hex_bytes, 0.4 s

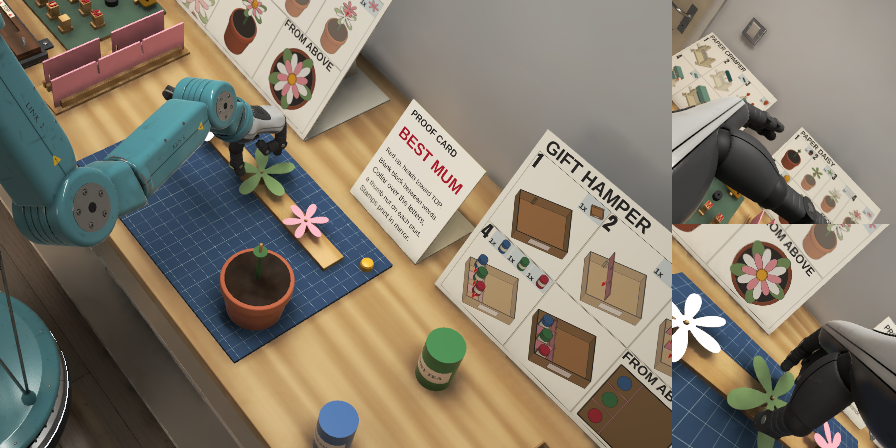R 26 1173 1008, 6 100 -2, 78 -3 63, 37, tips 15 11 125, 15 83 125, 6 43 74. L -391 906 1264, 99 7 -14, -14 -3 -99, 96, tips 15 12 123, 21 -106 124, 4 -106 125. Base. Camera 1236, 10 79 60, 99 -12 0

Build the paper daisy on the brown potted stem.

8047EF8DB8008008009D4800800800800800800800800800800800800800800800000800800800800800800800800800800800800
